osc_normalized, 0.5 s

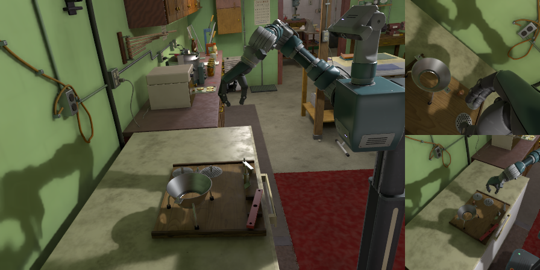R 488 19 404, -1 0 -100, 100 2 -1, 31, tips 15 23 124, 24 68 126, 6 70 125, -10 40 66, -22 39 59. Base. Camera 506 1035 739, 10 -91 -41, -99 -6 -10

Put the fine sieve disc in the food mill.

[0.420, -0.316, -0.567, 0.004, -0.004, 0.026, 0.46, 0.000, 0.005, 0.000, 0.000, -0.005, 0.000, 0.000, -0.002, 0.000, 0.000, -0.002, 0.002, 0.000, 0.003, 0.003, 0.000, 0.000, 0.000]
